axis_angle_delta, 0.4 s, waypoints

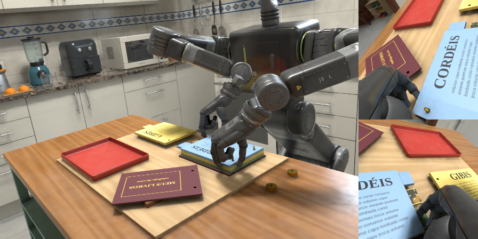R 366 -3 39, 20 17 -97, 68 -73 1, 22, tips 15 21 124, 15 73 126, 6 44 74, -10 41 66, -21 39 60. L 494 169 38, -9 -10 -99, -68 73 -1, 23, tips 15 -20 125, 15 -73 126, 6 -43 74, -10 -41 66, -21 -40 59. Base. Camera 1057 673 395, -61 -74 -29, -75 66 -12

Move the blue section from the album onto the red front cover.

right position: 0.0 0.0 0.0; gripper: 0.6; thumb: 0.1 0.7 -0.1; index: 0.1 -0.8 -0.2; middle: 0.0 0.0 -0.5; ring: 0.0 0.0 -0.5; little: 0.0 0.1 -0.4
left position: 0.0 0.0 0.0; gripper: 0.5; thumb: 0.1 -0.8 -0.1; index: 0.1 0.9 -0.1; middle: 0.0 0.0 -0.5; ring: 0.0 0.0 -0.5; little: 0.0 0.0 -0.3
